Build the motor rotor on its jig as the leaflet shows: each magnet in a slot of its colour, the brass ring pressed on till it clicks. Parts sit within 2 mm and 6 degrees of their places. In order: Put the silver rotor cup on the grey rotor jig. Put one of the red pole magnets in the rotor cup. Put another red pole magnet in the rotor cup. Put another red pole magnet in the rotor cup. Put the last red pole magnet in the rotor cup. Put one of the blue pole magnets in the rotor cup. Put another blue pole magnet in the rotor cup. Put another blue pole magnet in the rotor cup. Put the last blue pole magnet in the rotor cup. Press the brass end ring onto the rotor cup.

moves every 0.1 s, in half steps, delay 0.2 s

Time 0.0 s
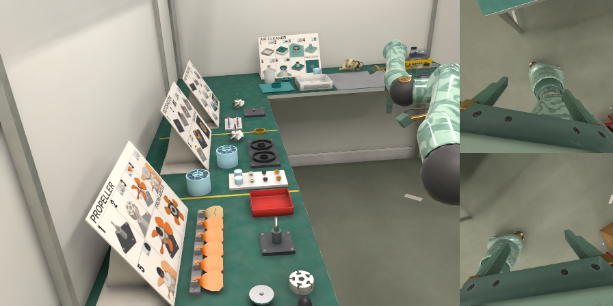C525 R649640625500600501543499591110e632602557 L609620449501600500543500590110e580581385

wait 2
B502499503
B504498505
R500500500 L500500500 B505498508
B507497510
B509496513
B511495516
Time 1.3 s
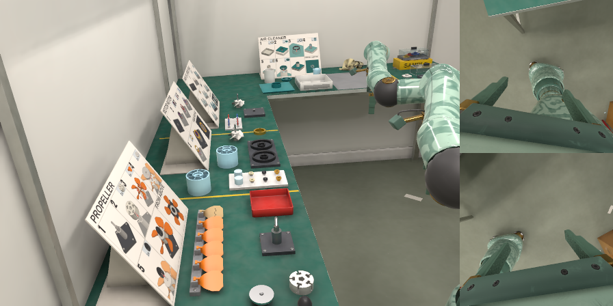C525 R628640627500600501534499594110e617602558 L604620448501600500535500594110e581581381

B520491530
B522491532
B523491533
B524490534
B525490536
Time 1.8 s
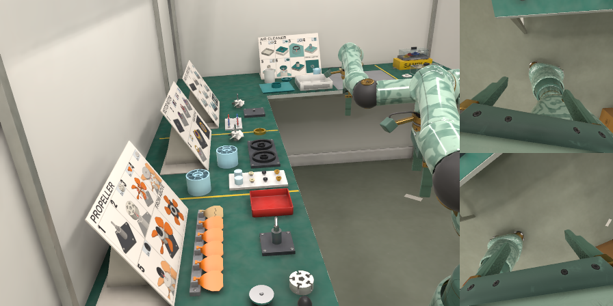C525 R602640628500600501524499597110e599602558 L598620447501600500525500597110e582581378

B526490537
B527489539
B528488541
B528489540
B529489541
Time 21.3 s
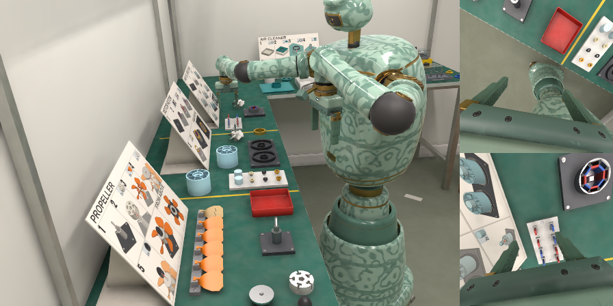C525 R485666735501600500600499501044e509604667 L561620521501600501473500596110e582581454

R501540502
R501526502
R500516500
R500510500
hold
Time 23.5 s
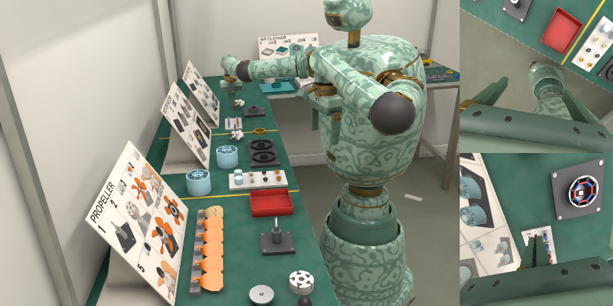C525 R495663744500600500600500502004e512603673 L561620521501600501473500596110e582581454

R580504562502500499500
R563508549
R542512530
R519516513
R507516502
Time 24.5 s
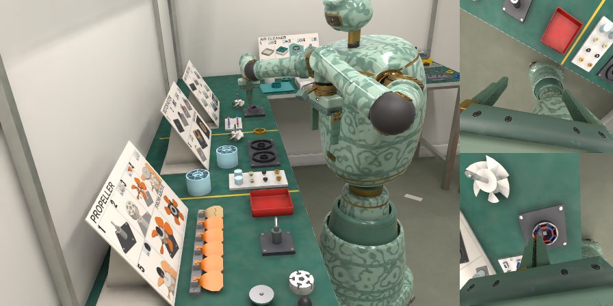C525 R514667758501600501600499502004e520607685 L561620522501600500473500596110e582581454

hold
R499500498
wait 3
R500500500
R498502501500502500500
R500504500
R500508500
R500510500
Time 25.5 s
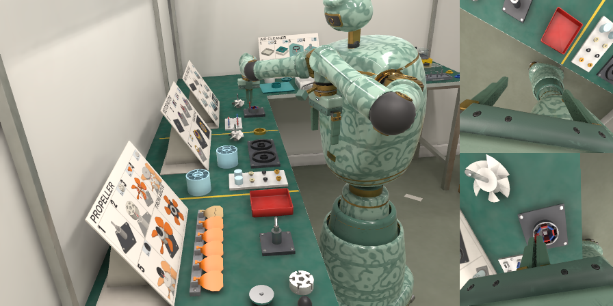C525 R514668758501600501600499501004e520607685 L561620522501600500473500596110e582581454

R500512500
R502512499
R501514502
R501512502
R500510500
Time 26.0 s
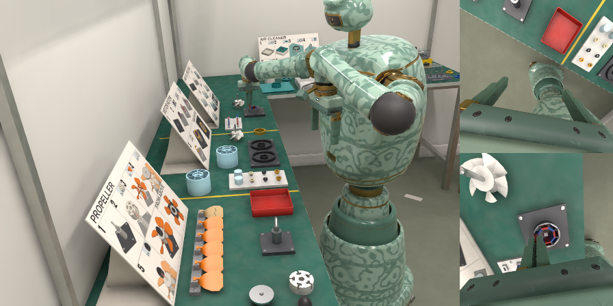C525 R514671758501600501600499501004e520609685 L561620522501600500473500596110e582581454

R500508500
hold
hold
hold
R502500499500500500514
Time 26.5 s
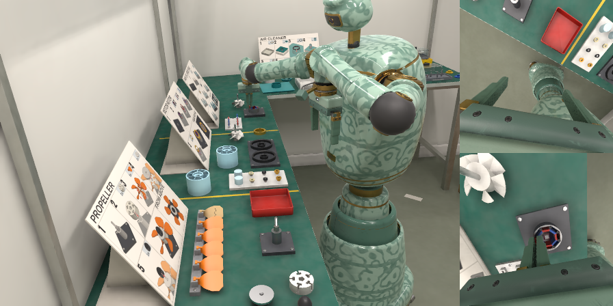C525 R513673758501600501600499501004e521610686 L561620522501600500473500596110e582581454

hold
hold
hold
R499490498
R498476494
R490470478
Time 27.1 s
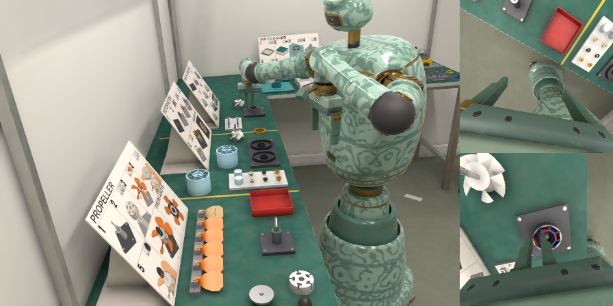C525 R514672758501600501600499501018e520610685 L561620522501600500473500596110e582581454

R480478454
R468490430
R461498414
R457500403
R458498398
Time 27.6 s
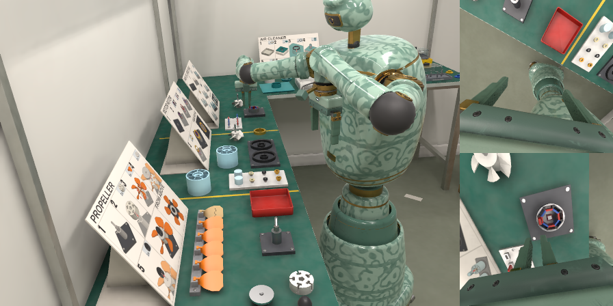C525 R508668744501600501600499501018e512608672 L561620522501600500473500596110e582581454

R461498401
R463500409497498499500
R471510427
R480524452
R490532476
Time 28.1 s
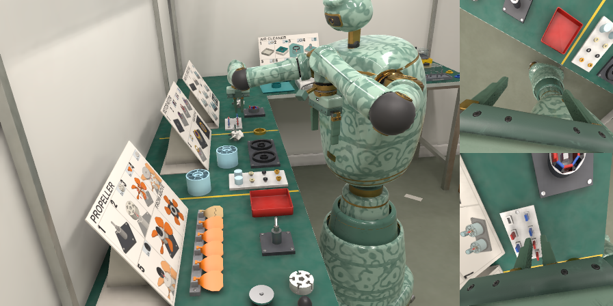C525 R498668721501600501600499502018e505607649 L561620521501600500473500596110e582581454

R497528491
R501520497
R502512499
R502506499
hold
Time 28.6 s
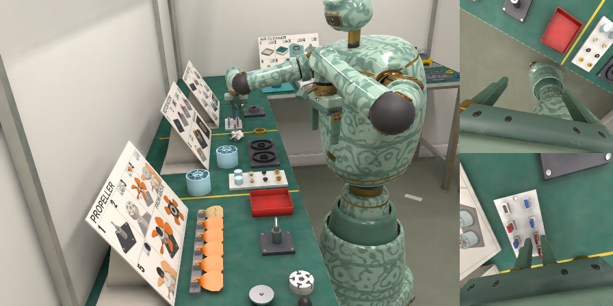C525 R496675718501600500600499502018e506611646 L561620522501600500473500596110e582581454

hold
hold
R500498500500500500482
hold
hold
hold
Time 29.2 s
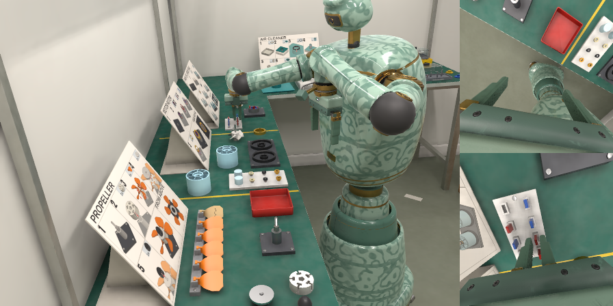C525 R496675718501600500600499502004e506611646 L561620522501600501473500596110e582581454

R503486501
R505464503
R511446513
R522440528
R537452553500502500500
R553474577
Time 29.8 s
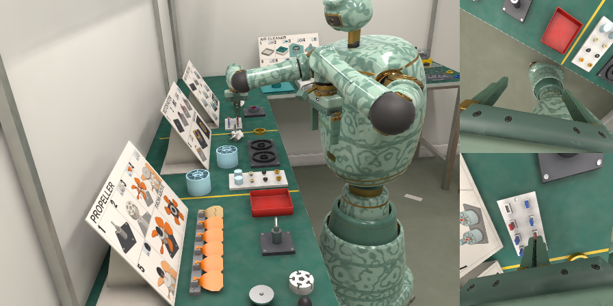C525 R498667719501600500600499502004e505605648 L561620521501600501473500596110e582581454

R565492592500502500500
R569498599
R568500597502502499500
R567500594
R560502583
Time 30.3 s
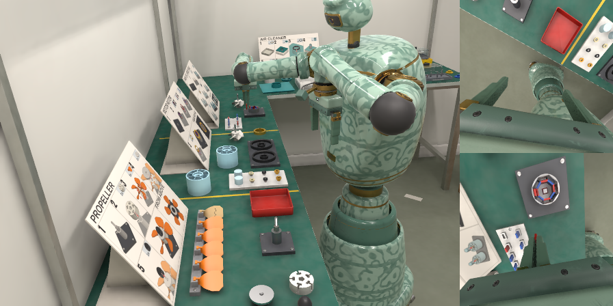C525 R513662741501600500600499501004e511604671 L561620522501600501473500596110e582581454

R548506566501502502500
R531512542
R515518518
R504520505
R500514500
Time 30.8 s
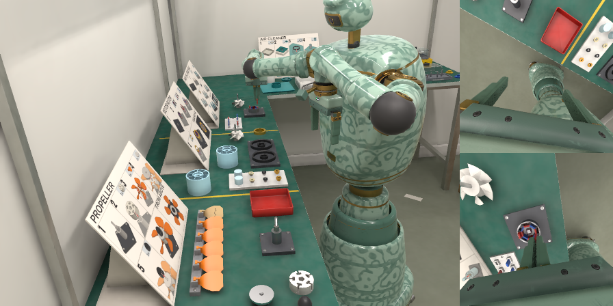C525 R525664758501600500600499499004e520605686 L561620522501600501473500596110e582581454

R502508499
hold
hold
hold
R499500498
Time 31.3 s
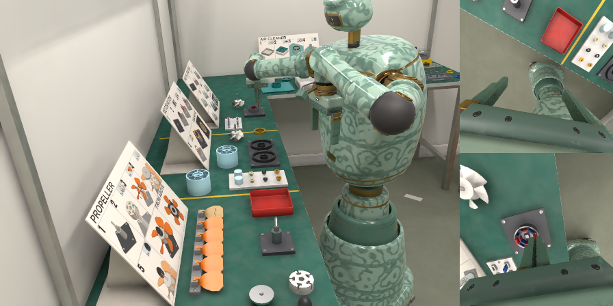C525 R525667758501600500600499499004e520607686 L561620522501600500473500596110e582581454

R497504499
R497506499
R500510500
R502510499
R502512499
R502512499
R500512500
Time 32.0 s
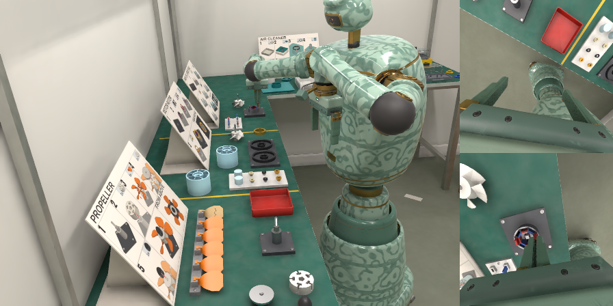C525 R525669757501600500600499499004e520608685 L561620522501600500473500596110e582581454

R500510500
R502510499
R502508499
hold
R501502502
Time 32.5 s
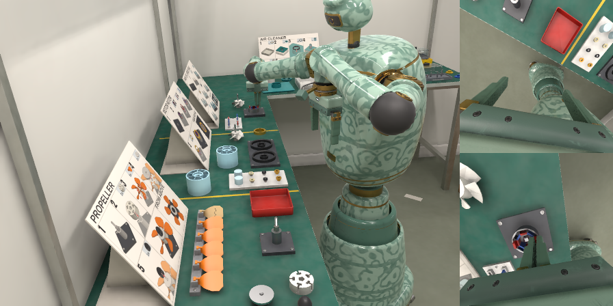C525 R525673757501600500600499499004e520610685 L561620522501600500473500596110e582581454

hold
hold
R500502500500502500515
hold
hold
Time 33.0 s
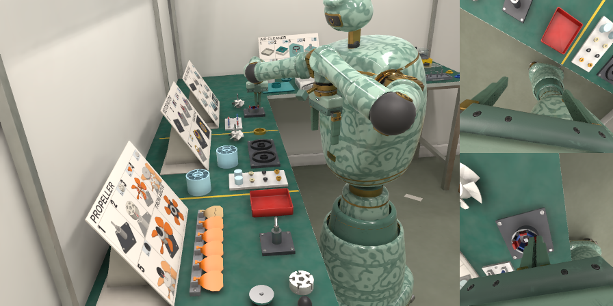C525 R525673757501600500600499499006e521610686 L561620521501600501473500596110e582581454

hold
R497490499
R494474496
R477470480500498500500
R453482461
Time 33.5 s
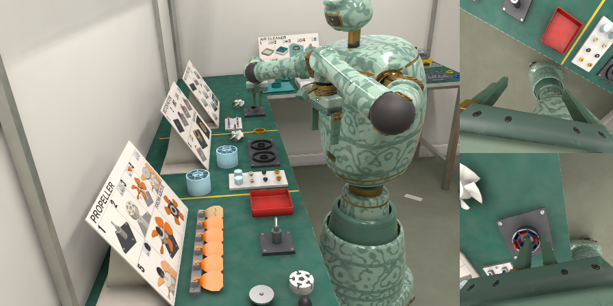C525 R524671757501600500600499498019e520609685 L561620522501600500473500596110e582581454

R430494443
R419498434500498500500
R413500430
R409500425500498500500
R411498429500498500500
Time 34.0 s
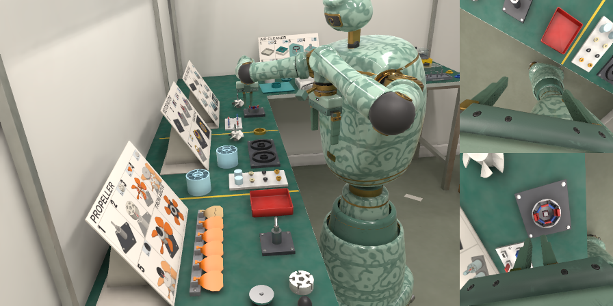C525 R507668743501600501600499500019e511607671 L561620522501600500473500596110e582581454

R415498436500498500500
R427508446
R449522460500498500500
R473530475
R490528489
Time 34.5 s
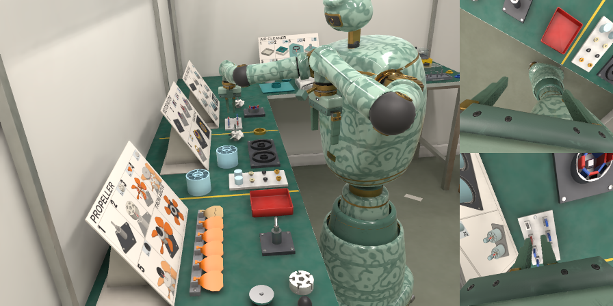C525 R487670728501600501600499501019e507606658 L561620521501600500473500596110e582581454

R497522497
R500514500
hold
hold
hold
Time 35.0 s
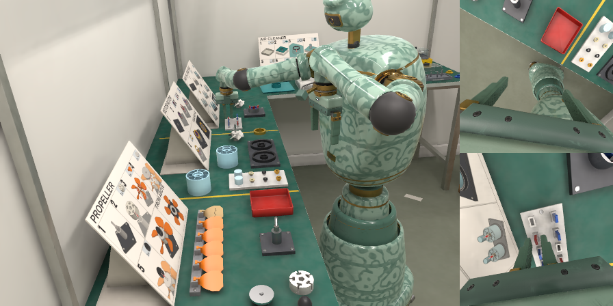C525 R485675726501600501600499502019e507609657 L561620522501600501473500596110e582581454

R500500500498500501481
hold
R503500501500500500500
hold
R502486499500494500500
R501460502500484500500
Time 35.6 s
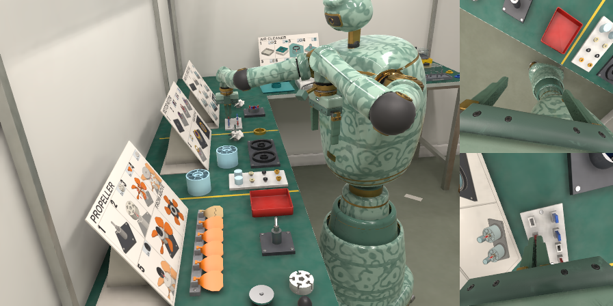C525 R485676726501600501600499502004e507609658 L561620521501600501473500596110e582581454

R510442511500468500500
R525438523500450500500
R541454541500438500500
R555476557500436500500
R562492566500436500500
